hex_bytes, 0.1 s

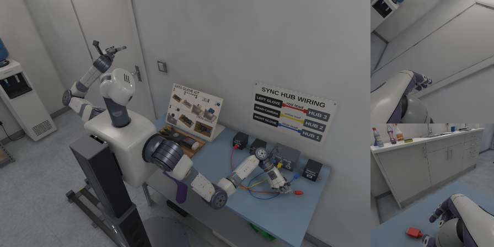R 439 1017 713, 68 73 -6, -5 -3 -100, 14, tips 15 27 124, 15 68 125, 6 43 74, -10 41 66, -21 39 59. L -437 453 1344, 61 -3 79, 78 -18 -60, 96, tips 15 12 123, 21 -106 124, 4 -106 125, -13 -107 122, -28 -104 102. Base. Camera 1068, -6 62 79, 100 9 0

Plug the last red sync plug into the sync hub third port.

814801899800800800CC1800800800800800800800800800800800800800800800800800800800800800000800800800800800800800800800800800800800800800800800800
